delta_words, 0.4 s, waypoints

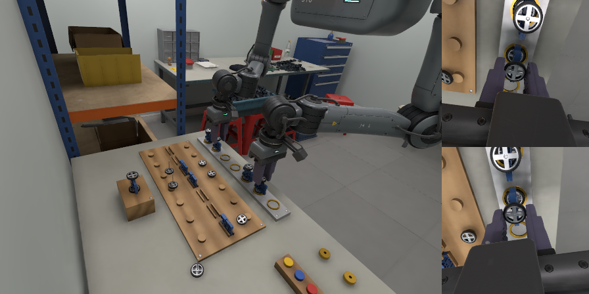R 30 423 730, -1 100 1, 82 0 58, 28. L 161 422 518, 0 100 0, 85 0 53, 28. Base. Camera 481, 5 53 84, 100 -9 0

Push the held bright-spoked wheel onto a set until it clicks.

R right 2 down 8 away 2 tipaway 0 close 28 L right 1 open 15 B500500500
